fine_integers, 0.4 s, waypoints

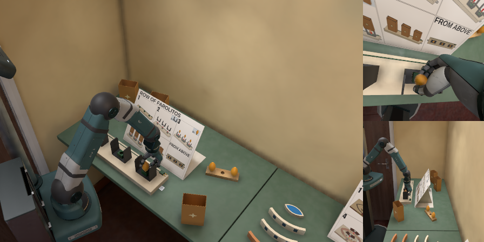R 429 152 91, -59 12 -80, 78 -16 -60, 33, tips 17 24 125, 25 71 126, 7 72 125. Base. Camera 42 -846 1451, 35 61 -70, 88 -48 2
42866,15183,9096,-20102,-16327,5412,3312,1683,2363,12464,2487,7126,12556,689,7225,12518,0,0,0

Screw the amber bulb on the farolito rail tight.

42770,15322,9168,-13812,-23306,7732,3816,1658,2098,12446,2471,7405,12547,688,7511,12507,1,0,-2
